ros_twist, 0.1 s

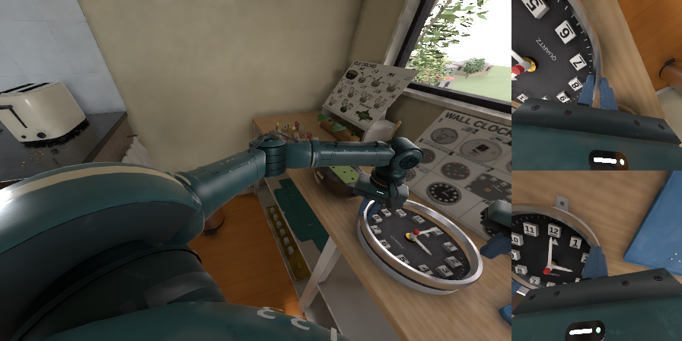R 622 -179 85, 0 0 -100, -1 -100 0, 0. L 561 66 62, 0 -1 -100, -22 98 -1, 13. Base. Head 45 38. Camera 90 61 488, 56 56 -62, 71 -71 0

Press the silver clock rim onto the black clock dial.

right_twist: {linear: {x: 0.008, y: -0.001, z: -0.023}, angular: {x: 0.00, y: 0.00, z: 0.00}}
right_gripper: {position: 0.000}
left_twist: {linear: {x: 0.000, y: 0.000, z: -0.024}, angular: {x: 0.00, y: 0.00, z: 0.00}}
left_gripper: {position: 0.000}
cmd_vel: {linear: {x: 0.000, y: 0.000}, angular: {z: 0.00}}
head: {pan: 0.00, tilt: 0.00}
